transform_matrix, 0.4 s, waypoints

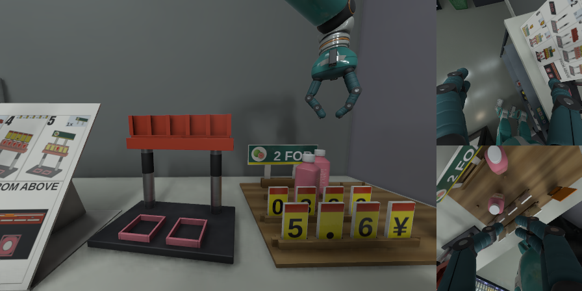R 230 -534 271, -4 6 -100, -99 -11 3, 18, tips 0 -18 145, 12 17 147, -12 17 147. L 390 322 376, 50 1 -86, 30 -94 16, 126, tips 0 75 145, 12 -74 147, -12 -74 147. Base. Head -46 6. Camera 172 -67 226, 69 -71 -11, -72 -70 0
right matrix: 0.111 -0.993 -0.038 0.230 -0.992 -0.113 0.060 -0.534 -0.064 0.031 -0.997 0.271; gripper: 0.018; thumb: 0.000 -0.018 0.145; index: 0.012 0.017 0.147; middle: -0.012 0.017 0.147
left matrix: 0.808 0.305 0.504 0.390 0.346 -0.938 0.012 0.322 0.477 0.165 -0.863 0.376; gripper: 0.126; thumb: 0.000 0.075 0.145; index: 0.012 -0.074 0.147; middle: -0.012 -0.074 0.147
base: 0.000 0.000 0.000
head: -0.798 0.106

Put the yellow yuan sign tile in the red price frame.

right matrix: 0.111 -0.993 -0.039 0.230 -0.992 -0.113 0.059 -0.533 -0.063 0.032 -0.998 0.272; middle: -0.012 0.016 0.147
left matrix: 0.808 0.305 0.505 0.390 0.347 -0.938 0.011 0.323 0.476 0.166 -0.863 0.375
base: 0.039 0.059 -0.113
head: -0.796 0.106
